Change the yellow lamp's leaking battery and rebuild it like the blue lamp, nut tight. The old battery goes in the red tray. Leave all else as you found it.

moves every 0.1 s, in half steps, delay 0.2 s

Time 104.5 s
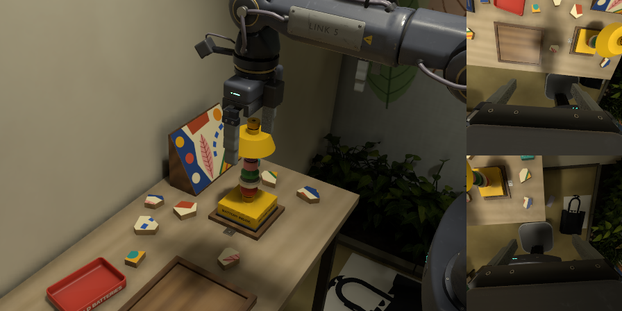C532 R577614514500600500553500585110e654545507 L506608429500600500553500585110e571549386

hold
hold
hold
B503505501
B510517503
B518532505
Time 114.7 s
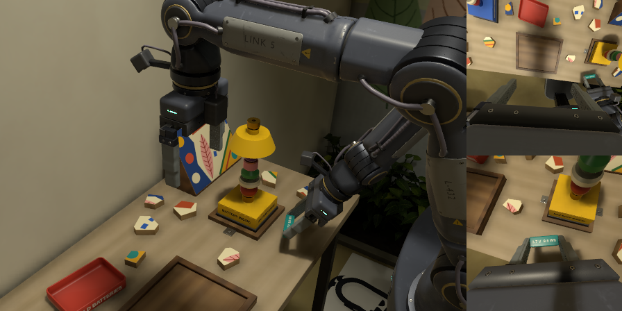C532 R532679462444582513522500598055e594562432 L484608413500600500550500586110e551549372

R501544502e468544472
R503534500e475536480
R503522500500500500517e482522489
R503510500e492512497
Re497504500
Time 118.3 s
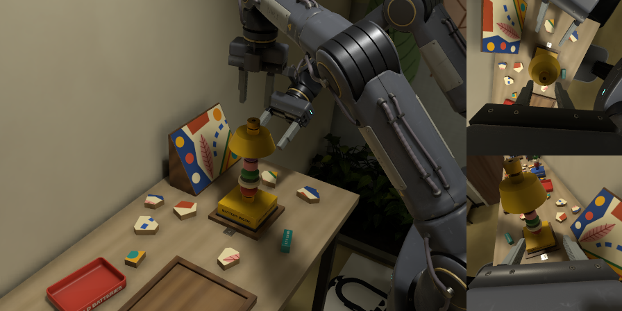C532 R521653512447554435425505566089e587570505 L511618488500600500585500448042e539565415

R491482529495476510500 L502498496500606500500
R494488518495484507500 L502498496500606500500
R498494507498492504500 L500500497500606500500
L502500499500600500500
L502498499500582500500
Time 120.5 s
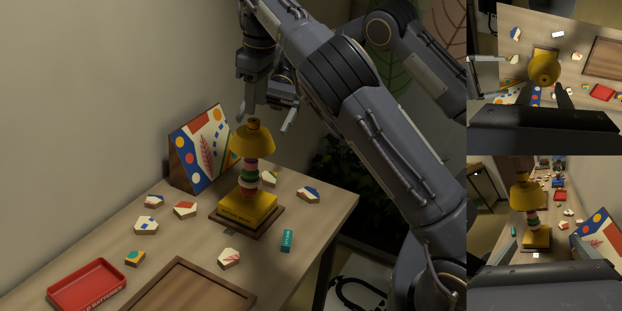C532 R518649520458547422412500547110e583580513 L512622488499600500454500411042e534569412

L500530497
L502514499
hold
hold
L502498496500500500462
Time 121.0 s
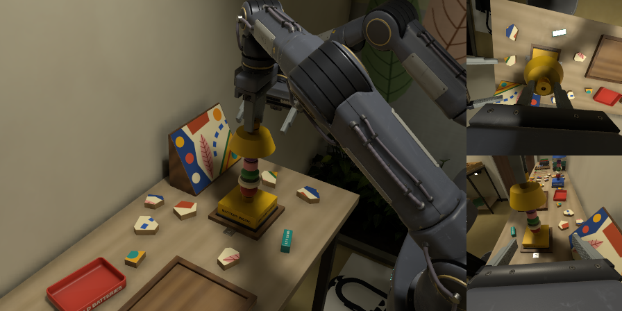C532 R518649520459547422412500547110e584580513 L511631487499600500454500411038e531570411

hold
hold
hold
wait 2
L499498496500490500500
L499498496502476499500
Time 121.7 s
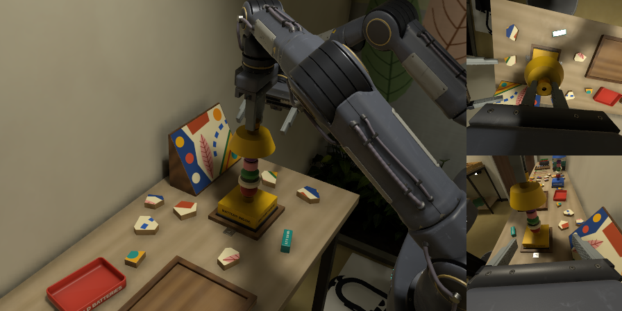C532 R518649520458547422412500547110e584580513 L511631487499600500454500411028e531570411

L499498496500460500500
L499498496500448500500
L499498496500424500500
L499498496500402500500
L499498496500390500500
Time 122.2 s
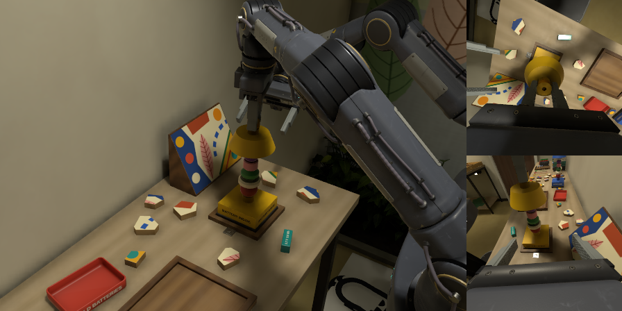C532 R518649520458547422412500547110e584580513 L511631487500600500477500403028e532570411

L499498496500390500500
L499498496500390500500
L500498494498388501500
L499498493498386501500
L499498493500388500500
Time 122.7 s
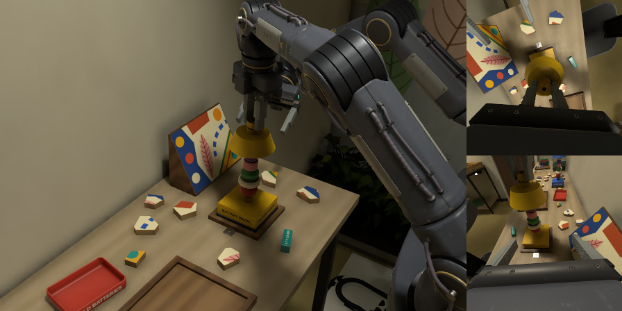C532 R518649520459547422412500547110e584580513 L511631488500600500564500423028e536566413

L500498494500388500500
L500498494500388500500
L500498494500390500500
L502498493500388500500
L502498493500388500500
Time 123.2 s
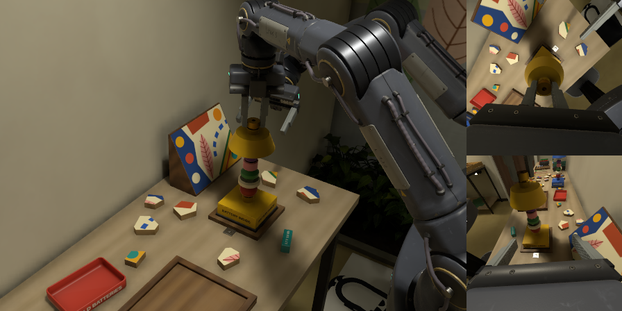C532 R518649520459547422412500547110e584580513 L511631488500600501599500512028e541564415

L502498493499386498500
L503498495499386498500
L503498495499388498500
L503498495500388500500
L502498496500388500500
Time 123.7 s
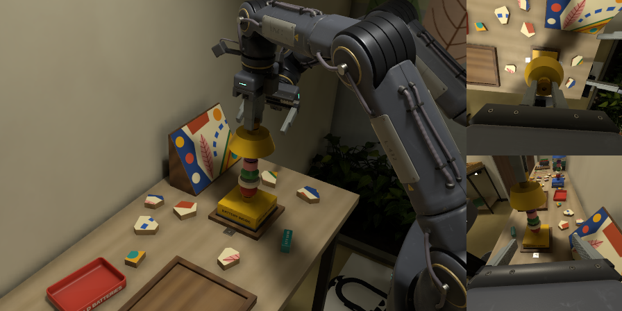C532 R518649520459547422412500547110e584580513 L511631487500600500534500594028e548561418

L502498496500386500500e513500512
L502498496500390500500
L503498495500388500500
L502498496500388500500
L502498496500390500500
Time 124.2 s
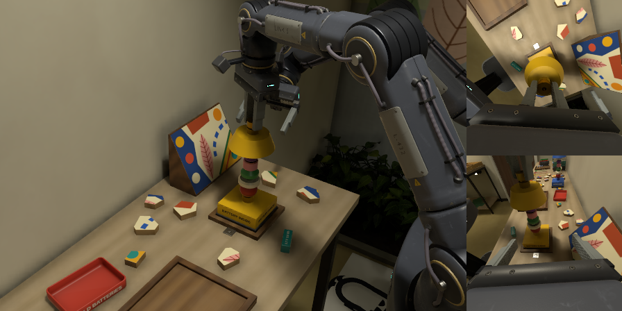C532 R518649520459547422412500547110e584580513 L511630487500600500448500586028e551560420

L502498496500392500510
L502498496500414500508
L502498496500438500500
L502498499500466500500
hold
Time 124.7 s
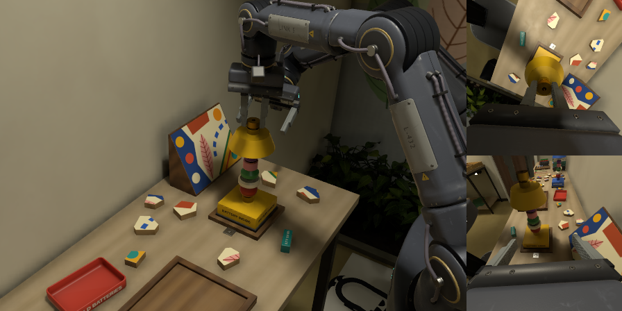C532 R518649520459547422412500547110e584580513 L511630487500600500400500509034e557560424

L502498499500498500500
hold
hold
hold
L500500497501524502500
L502500496501550502500
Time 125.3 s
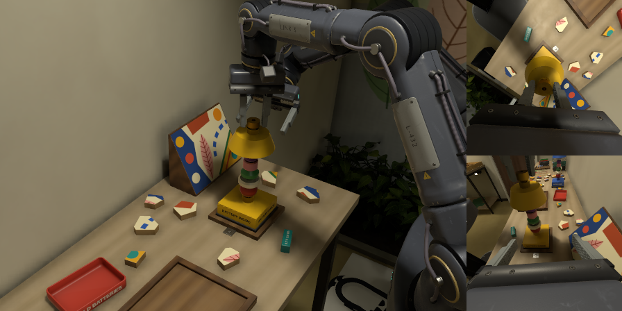C532 R518649520459547422412500547110e584580513 L511630487500600500400500493036e557560425

L502498496500580500500
L500498497500600500500
L500498497500610500500
L500498497500614500500
L502498499500614500500
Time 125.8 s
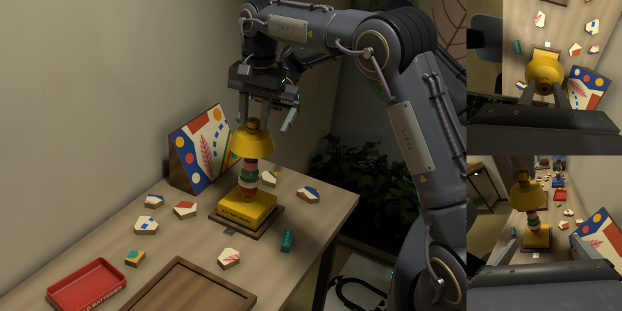C532 R518649520458547422412500547110e584580513 L511630487499600500415499553036e555560422

L500498497500614500500
L502498496500614500500
L502498496500614500500
L502500499500614500500
L502500499498614501500
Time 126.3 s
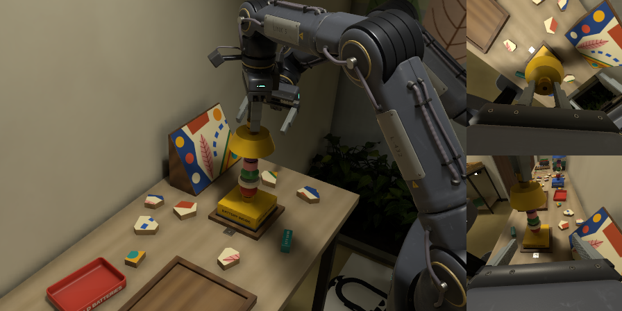C532 R518649520458547422412500547110e584580513 L511630487500600500513500599036e548561418

L500500497498616501500
L500498497500614500500
L500498497500614500500
L503498497500614500500
L503500497500614500500
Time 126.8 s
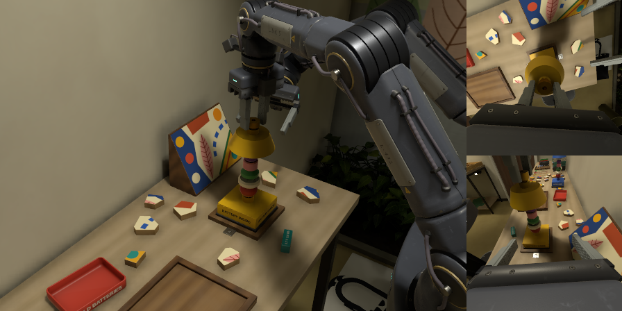C532 R518649520458547422412500547110e584580513 L511630487500600500587500549036e544562416

L502498499500614500500
L500498497500616500500
L500498497500614500500
L500500497500614500500
L502500499500614500500
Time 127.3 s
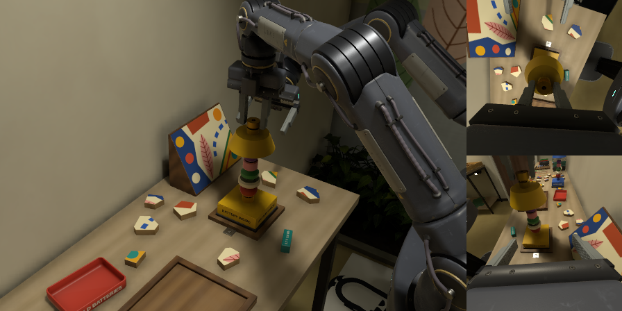C532 R518649520458547422412500547110e584580513 L511630487500600500587500450036e539565414

L503500497500616500500
L502498496500616500500
L500498497501616502500e476518494
L502498499501612502500
L502500499500614500500
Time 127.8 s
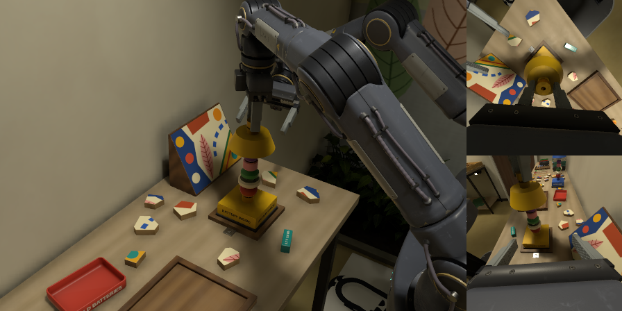C532 R518649520458547422412500547110e584580513 L511630487500600500490500400036e533569411

L502500499500610500464
L500498497500592500500
L502498496500564500500
L503498497500514500500
L502500499500464500500
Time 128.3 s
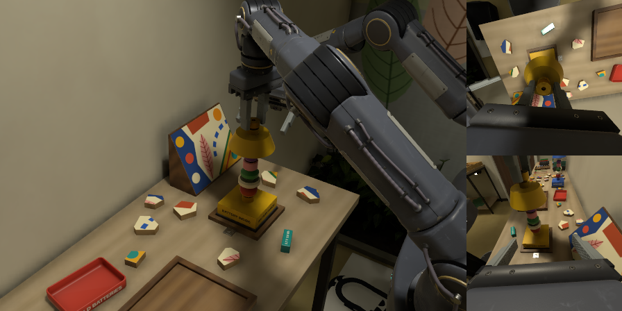C532 R518649520459547422412500547110e584580513 L511630487500600500418500442036e529572410

L500498497500424500500
L500498497500398500500
L500498497500386500500
L499498496500386500500
L499498496500388500500
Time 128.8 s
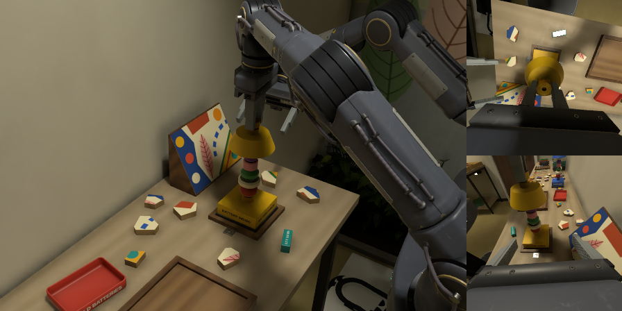C532 R518649520458547422412500547110e584580513 L511630487500600500472500404028e532569411

L499498496498386501500e511492507
L499498496498384501500
L499498496500386500500
L500498494500386500500
L500498494498386501500
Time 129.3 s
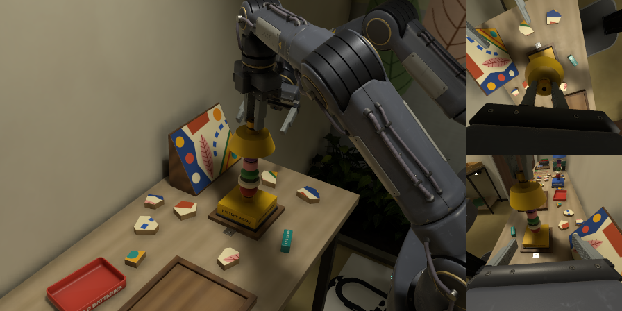C532 R518649520459547422412500547110e583580513 L511630488500600500560500420028e535567412

L500498494498388501500
L500498494500386500500
L502498493500384500500
L502498493500386500500
L503498495500384500500
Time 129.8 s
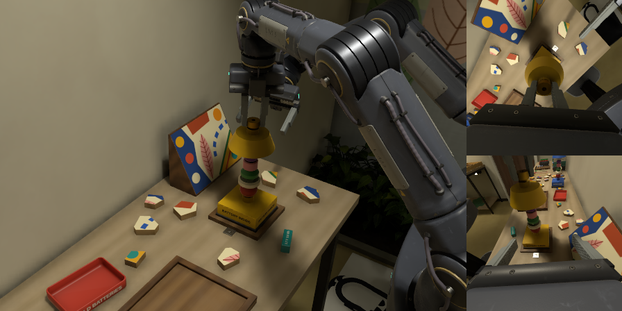C532 R518649520459547422412500547110e583580513 L511630488500600501598500520028e541563415

L502500496499386498500
L502498493499386498500
L503498495500386500500
L503498495500386500500
L503498495500386500500
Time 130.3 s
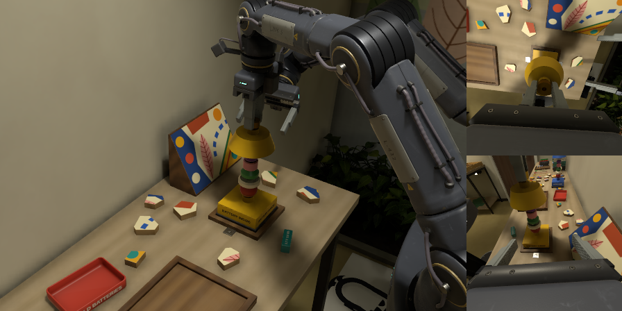C532 R518649520459547422412500547110e583580513 L511630487499600500532500595028e547561418

L503498495500386500500
L502498496500386500500
L503498497500384500500
L503498497500384500500
L503498497500388500500
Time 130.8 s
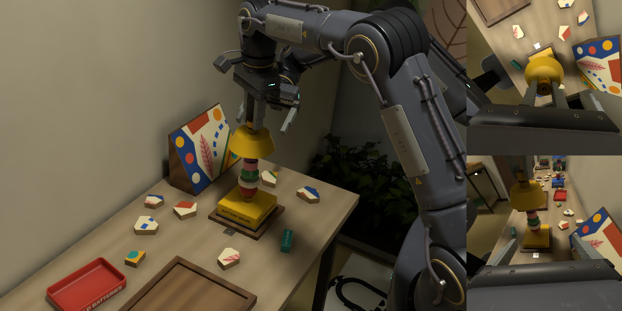C532 R518649520459547422412500547110e583580513 L511630487500600500434500575028e553560421

L503498497500390500510
L503498497501410502508
L503498497501434502500
L500498497500462500500
L500500497
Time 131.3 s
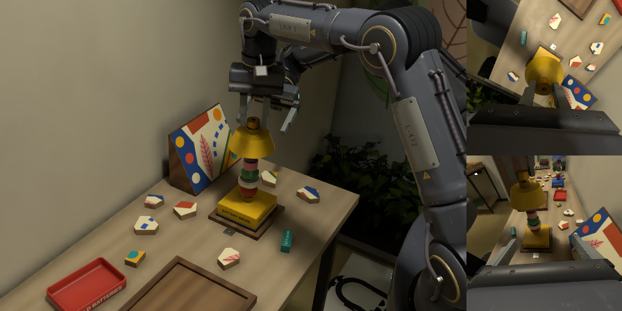C532 R518649520459547422412500547110e583580513 L511630487499600500400499499038e558559424

hold
hold
hold
hold
L500498497500524500500
L500498497500550500500
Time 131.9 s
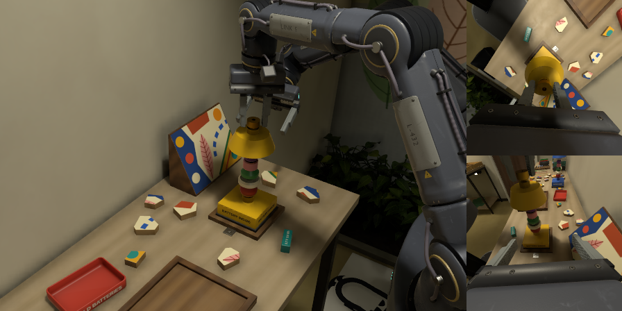C532 R518649520459547422412500547110e583580513 L511630487500600500400500493036e558560425

L500498497500578500500
L500498497500600500500
L502498496500612500500
L502498496500616500500
L502500499500614500500
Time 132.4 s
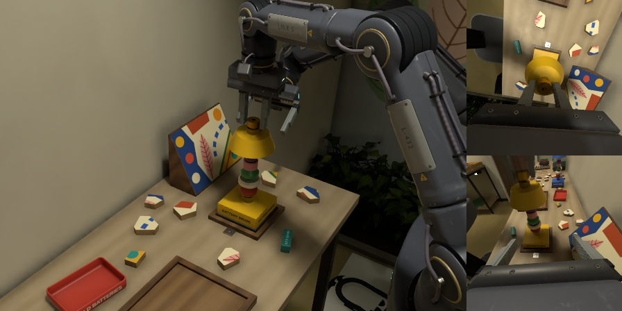C532 R518649520458547422412500547110e583580513 L511630487500600500415500553036e555560423

L500500497500614500500
L500498497500614500500
L500498497500616500500
L502498499500616500500e471512488
L503498497500616500500
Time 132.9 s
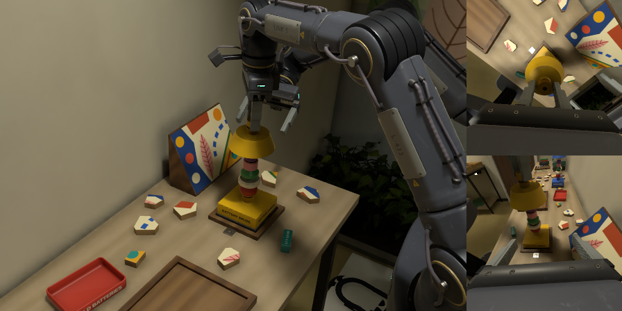C532 R518649520458547422412500547110e583580513 L511630487499600500512500599036e548561418

L502498496500614500500
L502498496500612500500
L500500497500614500500
L502500499498614501500
L502500499498612501500
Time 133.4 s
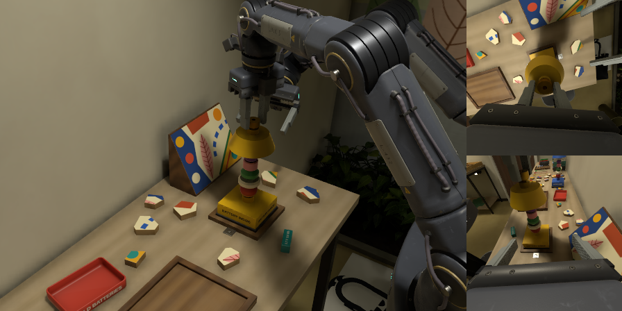C532 R518649520458547422412500547110e583580513 L511630487500600501592500539036e542563415

L502498499500612500500
L500498497500616500500
L500498497500614500500
L503500497500614500500
L500500497500616500500
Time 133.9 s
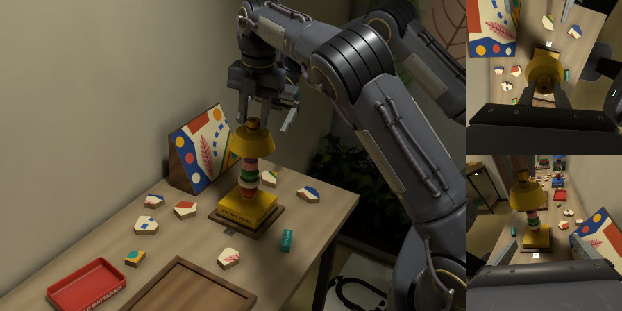C532 R518649520459547422412500547110e583580513 L511630487500600500581500442036e538565413

L500500497498616501500
L500498497498614501500
L503498497500612500500
L503498497500612500500
L502498499500614500500
